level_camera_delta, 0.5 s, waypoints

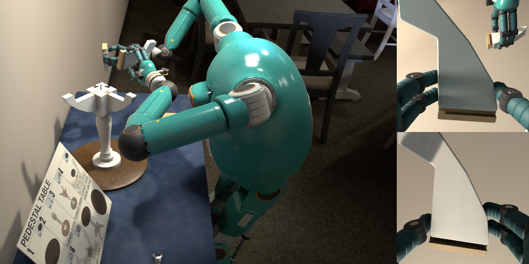R -328 715 1570, -98 1 -20, 20 16 -97, 56, tips 0 -41 145, 12 30 146, -12 33 147. L -198 621 1347, -60 -10 80, -17 99 0, 56, tips 0 41 145, 12 -32 146, -12 -32 146. Base. Camera 1059, 4 56 82, 100 -7 0

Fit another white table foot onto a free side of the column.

R489451448578461547485t500527494i500480495m500478495 L447539478516468467485t500473494i500521495m500521495 B500500500
